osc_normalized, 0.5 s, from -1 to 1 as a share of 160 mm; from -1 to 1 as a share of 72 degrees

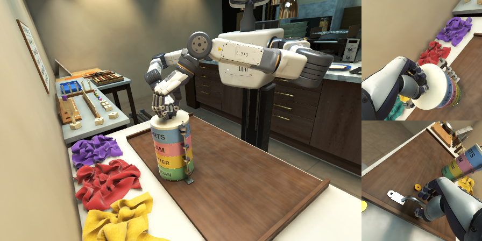R 465 -186 76, 0 0 -100, 17 99 0, 28, tips 15 25 124, 21 68 125, 4 68 125, -13 69 122, -28 71 109. L 676 93 243, 3 -1 -100, -86 51 -3, 17, tips 15 -31 124, 22 -62 125, 3 -65 125, -12 -60 122, -27 -61 110. Base. Camera 1019 556 488, -58 -69 -43, -73 68 -10

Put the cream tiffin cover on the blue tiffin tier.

[0.000, 0.000, 0.000, 0.000, 0.000, 0.000, 0.76, -0.005, 0.033, 0.000, 0.000, -0.038, 0.000, 0.000, -0.041, 0.000, 0.000, -0.048, 0.000, -0.001, -0.048, 0.000, 0.000, 0.000, 0.000, 0.000, 0.000, 0.000, 0.24, -0.005, 0.146, 0.023, 0.006, -0.110, 0.015, -0.006, -0.096, 0.016, 0.000, -0.079, 0.000, -0.005, -0.073, 0.000, 0.000, 0.000, 0.000]
